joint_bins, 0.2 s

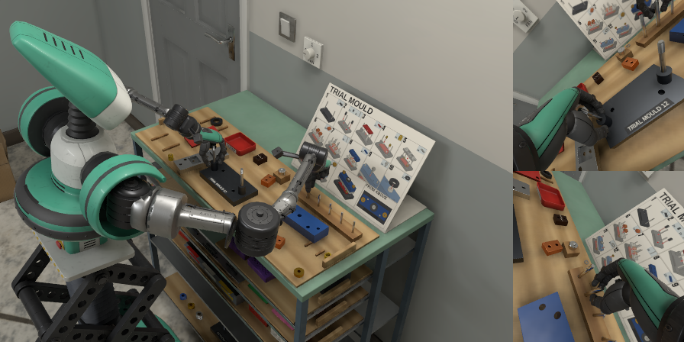R joints 85 52 -79 83 89 -53 -12, 617 -214 73, 0 1 -100, 77 64 1, 12, tips 15 32 124, 24 61 125, 7 58 126, -10 40 66, -21 39 60. L joints 85 48 -87 126 42 -78 76, 467 78 60, 2 -1 -100, -100 10 -2, 21, tips 16 -27 124, 24 -64 126, 7 -62 126, -10 -43 56, -22 -42 51. Torso joints 240. Base. Camera -306 -1141 1121, 49 63 -61, 79 -61 0

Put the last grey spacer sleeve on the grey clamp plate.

128 128 128 128 128 128 128 14 128 130 128 128 126 128 128 125 128 128 128 128 128 128 128 134 128 135 130 139 122 124 83 128 131 128 128 124 128 128 123 128 128 128 130 128 129 130 128 128 128 128
